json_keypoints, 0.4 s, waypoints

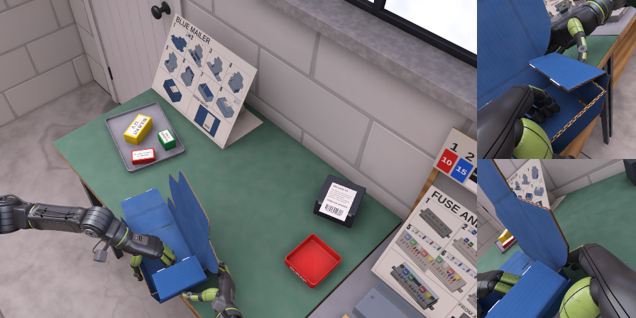R 497 -96 912, -27 88 -39, 96 27 -6, 95, tips 15 -8 123, 21 97 127, 4 106 125, -12 107 122, -28 102 103. L 429 6 869, -11 -33 -94, -81 58 -11, 66, tips 14 -4 124, 21 -86 126, 4 -85 125, -12 -81 121, -27 -83 110. Base. Camera 236 -542 2012, 43 47 -77, 74 -67 0
{"right": {"points": [529.7, -202.2, 957.9, 441.9, -112.0, 915.0, 552.1, -80.9, 908.1], "thumb": [15.4, -8.2, 123.0], "index": [21.1, 97.0, 126.8], "middle": [4.2, 106.1, 125.4], "ring": [-12.5, 107.0, 121.6], "little": [-27.8, 102.3, 103.4]}, "left": {"points": [442.1, 45.7, 981.1, 393.7, 30.5, 864.1, 463.4, -19.3, 873.5], "thumb": [14.4, -3.8, 124.0], "index": [20.9, -85.5, 125.7], "middle": [4.4, -84.6, 125.1], "ring": [-11.9, -80.6, 120.8], "little": [-27.4, -82.5, 109.5]}, "base": [0.0, 0.0, 0.000]}

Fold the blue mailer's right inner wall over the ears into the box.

{"right": {"points": [530.0, -201.9, 957.6, 441.6, -111.9, 914.7, 552.9, -80.5, 907.7], "thumb": [15.9, -8.1, 123.2], "index": [21.2, 109.3, 122.7], "middle": [4.3, 105.8, 125.4], "ring": [-12.4, 106.2, 121.6], "little": [-28.1, 103.8, 102.5]}, "left": {"points": [442.3, 44.2, 976.0, 392.6, 29.3, 859.9, 461.1, -19.3, 867.5], "thumb": [15.2, -6.1, 123.9], "index": [20.8, -84.9, 125.7], "middle": [4.4, -84.3, 125.2], "ring": [-12.7, -79.6, 121.3], "little": [-27.4, -82.4, 109.5]}}
